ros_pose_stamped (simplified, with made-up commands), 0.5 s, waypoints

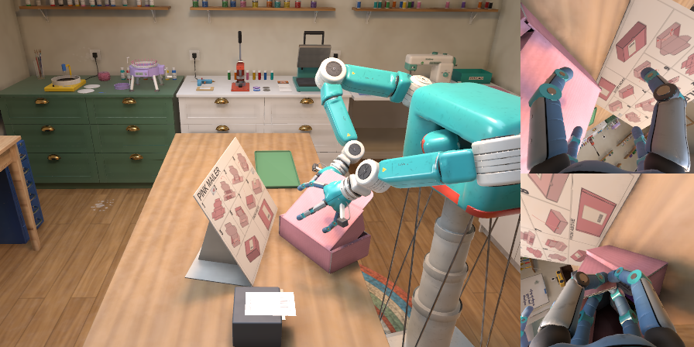R 486 -113 98, 76 28 -59, -63 56 -54, 0, tips 0 -7 122, 10 0 121, 0 6 123, -7 0 122. L 553 65 174, 47 -56 -68, 80 60 6, 119, tips 0 66 123, 66 0 123, 0 -66 123, -66 0 123. Base. Camera 965 1016 773, -24 -87 -43, -97 26 1
right_pose: {position: {x: 0.4856, y: -0.1126, z: 0.0978}, orientation: {x: -0.463, y: 0.762, z: -0.086, w: 0.444}}
right_gripper: {position: 0.0000}
right_thumb: {thumb_x: 0.0000, thumb_y: -0.0066, thumb_z: 0.1218}
right_index: {index_x: 0.0097, index_y: 0.0000, index_z: 0.1205}
right_middle: {middle_x: 0.0000, middle_y: 0.0056, middle_z: 0.1226}
right_ring: {ring_x: -0.0073, ring_y: 0.0000, ring_z: 0.1218}
left_pose: {position: {x: 0.5531, y: 0.0654, z: 0.1745}, orientation: {x: 0.422, y: 0.814, z: -0.153, w: 0.370}}
left_gripper: {position: 0.1186}
left_thumb: {thumb_x: 0.0000, thumb_y: 0.0658, thumb_z: 0.1233}
left_index: {index_x: 0.0662, index_y: 0.0000, index_z: 0.1231}
left_middle: {middle_x: 0.0000, middle_y: -0.0662, middle_z: 0.1231}
left_ring: {ring_x: -0.0662, ring_y: 0.0000, ring_z: 0.1231}
base: {forward: 0.0000, left: 0.0000, turn_left: 0.000}

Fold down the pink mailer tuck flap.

right_pose: {position: {x: 0.4854, y: -0.1125, z: 0.0981}, orientation: {x: -0.462, y: 0.761, z: -0.089, w: 0.446}}
right_thumb: {thumb_x: -0.0030, thumb_y: 0.0235, thumb_z: 0.0928}
right_index: {index_x: -0.0213, index_y: 0.0000, index_z: 0.0940}
right_middle: {middle_x: -0.0030, middle_y: -0.0344, middle_z: 0.0676}
right_ring: {ring_x: 0.0317, ring_y: 0.0000, ring_z: 0.0778}
left_pose: {position: {x: 0.6006, y: -0.0077, z: 0.1356}, orientation: {x: 0.424, y: 0.756, z: -0.311, w: 0.391}}
left_gripper: {position: 0.1181}
left_index: {index_x: 0.0662, index_y: 0.0000, index_z: 0.1234}
left_middle: {middle_x: 0.0000, middle_y: -0.0662, middle_z: 0.1237}
left_ring: {ring_x: -0.0664, ring_y: 0.0000, ring_z: 0.1230}
base: {forward: -0.0001, left: 0.0000, turn_left: 0.000}
